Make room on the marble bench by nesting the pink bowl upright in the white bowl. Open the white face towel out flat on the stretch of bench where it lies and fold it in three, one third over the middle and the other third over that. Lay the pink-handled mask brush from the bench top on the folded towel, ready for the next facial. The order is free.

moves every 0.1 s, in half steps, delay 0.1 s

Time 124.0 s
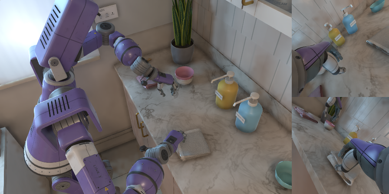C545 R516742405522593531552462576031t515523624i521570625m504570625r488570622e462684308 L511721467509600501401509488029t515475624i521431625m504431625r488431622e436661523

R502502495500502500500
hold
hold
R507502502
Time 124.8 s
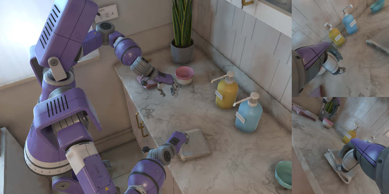C545 R519743405522593531553462576031t515523624i521570625m504570625r488570622e464685309 L511721467509600501401509488029t515475624i521431625m504431625r488431622e436662523

R522498503
R518500504
R516500503
hold
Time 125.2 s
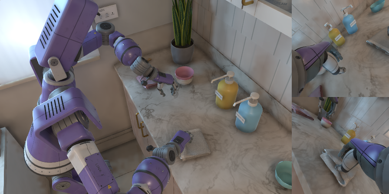C545 R524743406522593531553462576031t515523624i521570625m504570625r488570622e466685310 L511721467509600501401509488029t515475624i521431625m504431625r488431622e436662523

R503500501
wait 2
Rt500502500i500499500m500498500r500497500
Rt500504500i500497500m500496500r500494500
Rm500496500
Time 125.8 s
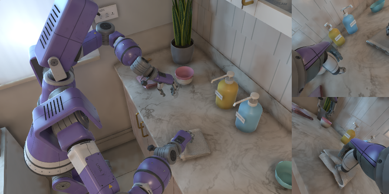C545 R524743406522593531553462576027t515526624i521568625m504567625r488566622e467685311 L511721467509600501401509488029t515475624i521431625m504431625r488431622e436662523

Rt500504500i500497500m500496500r500494500
Rt500504500i500497500m500496500r500494500
Ri500497500m500496500r500494500
Rt500504500i500497500m500495500r500494500
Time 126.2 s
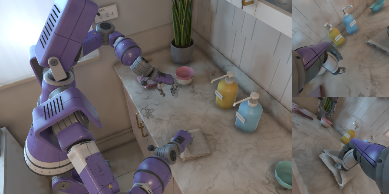C545 R524743406522593531553462576019t515529624i521565625m504563625r488559622e467685311 L511721467509600501401509488029t515475624i521431625m504431625r488431622e436662523

Ri500497500m500495500r500494500
Rt500504500i500497500m500495500r500494500
Rt500504500i500497500m500495500r500494499
Rt500504500i500496500m500495500r500494499
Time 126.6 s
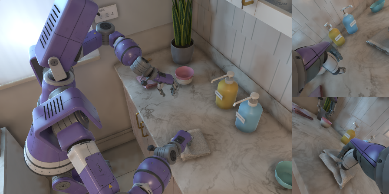C545 R524743406522593531553462576010t515534624i521561625m504557625r488552622e467685311 L511721467509600501401509488029t515475624i521431625m504431625r488431622e436662523

Rt500504500m500495500r500495500
Rt500504500i500496500m500495500
Rt500505500i500496500m500495500
Rt500506499i500496500m500494499
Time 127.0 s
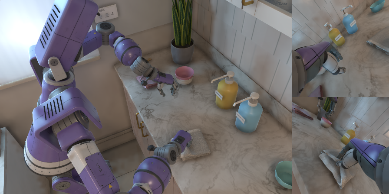C545 R524743406522593531553462576004t515536625i521557625m504552626r488547622e467685311 L511721467509600501401509488029t515475624i521431625m504431625r488431622e436662523

Rt500507499i500495500m500494499
Rt500503499i500494500
Ri500493499m500497498
Ri500492498m500498498
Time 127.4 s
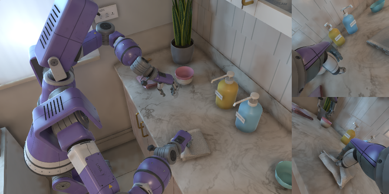C545 R524743406522593531553462576003t516534626i521554626m504550627r488547622e467685311 L511721467509600501401509488029t515475624i521431625m504431625r488431622e436662523

Rt500510497i500495498m500496498
Rt500516496i499493498m501494498
Rt501521493i499491496m501493497
R500498500i499490496
R503488501i499490496m501493496
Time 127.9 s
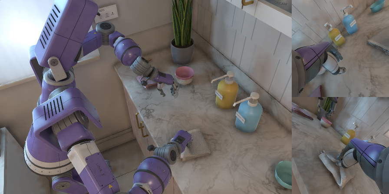C545 R524743406522593531553462576001t516535625i521553626m504550627r488547622e467685310 L511721467509600501401509488029t515475624i521431625m504431625r488431622e436662523

R506476500
R511464500
R511458502
R510462503
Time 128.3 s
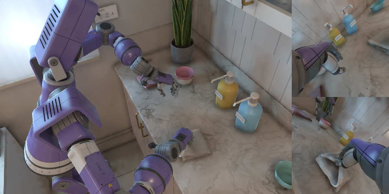C545 R526736406522593531553462576001t516536625i520553626m505550626r488547622e468681310 L511721467509600501401509488029t515475624i521431625m504431625r488431622e436662523

R507472502
R504484501
hold
hold
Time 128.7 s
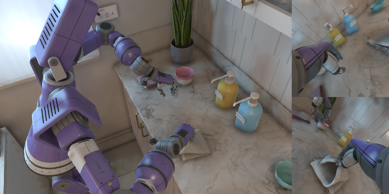C545 R527733407522593531553462576001t516536625i520553626m505550626r488547622e469679310 L511721467509600501401509488029t515475624i521431625m504431625r488431622e436662523

hold
R515486501503504497500
R533472503507506495500
R553464506508508493500
R571462508510508492500
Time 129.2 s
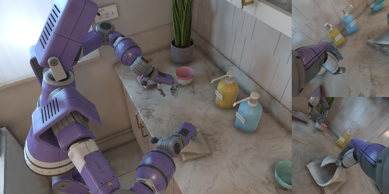C545 R533728407526591533555458573001t516536625i520553626m505550627r488547622e470680311 L511721467509600501401509488029t515475624i521431625m504431625r488431622e436662523

R584466508510508492500
R589474506508506493500
R594492506506506494500e545498537
R591508510506506494500e549488542
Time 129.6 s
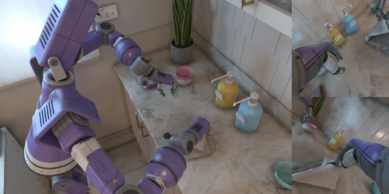C545 R548723409531588537555452568001t516536625i520554626m505550627r488547622e477681317 L511721467509600501401509488029t515475624i521431625m504431625r488431622e436662523

R591524510506508494500e553482547
R587534507507506495500
R576548504505504496500
R571548502504506494500e545492560
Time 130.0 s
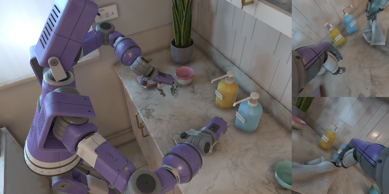C545 R566728411535585540557447563001t515536625i521554626m505550627r488547622e489675328 L511722467509600501401509488029t515475624i521431625m504431625r488431622e436662523

R555558504503504497500e534512560
R544558503501502497500e526522559
R533548503e518520549
R524536502e511518536
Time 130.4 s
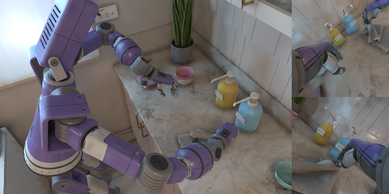C545 R577739412538583541556444561001t515536625i521554626m505550627r488547622e495678340 L511721467509600501401509488029t515475624i521431625m504431625r488431622e436661523

R513524500500502500500e507512519
Re502504506
hold
hold
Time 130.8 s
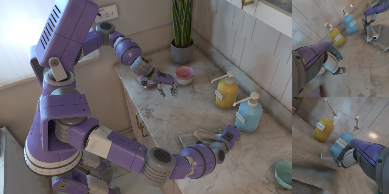C545 R580743412538583541557444561001t515536625i521554626m505550627r488547622e496679342 L511721467509600501401509488029t515475624i521431625m504431625r488431622e436662523

hold
R500500500t501516495i500492497m500495497r499503500
R500498500t500504498i500502499m499506499r500508500
R502498499t500491499i500513500m499516500r499518500
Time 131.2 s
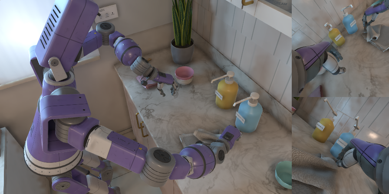C545 R579743412538583541557444561002t516537625i521555626m504552626r487550622e496679342 L511721467509600501401509488029t515475624i521431625m504431625r488431622e436662523

R502496499t499487499i500518500m500517499r500520500
Rt499486500i500514499m500514499
R502496499t500493500i500505499m500506499
R504486501t500498500
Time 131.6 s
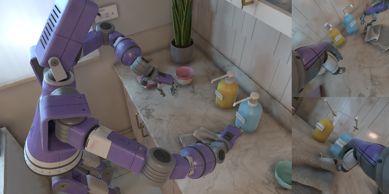C545 R580742412538583541557444561032t515523624i521571625m504570625r487570622e496679342 L511721467509600501401509488029t515475624i521431625m504431625r488431622e436662523

R504472501
R494458500
R478454499
R453456500499498503500
